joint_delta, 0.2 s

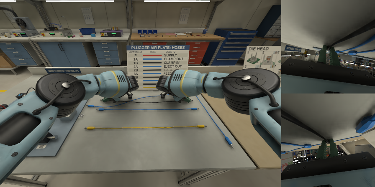R joints 126 11 -129 59 78 -102 -43, 630 -303 15, -1 -82 -57, 100 -1 0, 12. L joints 125 -3 -133 48 85 -101 -46, 639 215 15, 3 82 -58, -100 4 0, 12. Torso joints 367. Base. Head -1 41. Camera 211 -1 427, 76 -1 -65, -1 -100 0

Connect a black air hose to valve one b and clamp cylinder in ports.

R507509507513503507499488 L505504507504505499502488 B500500500
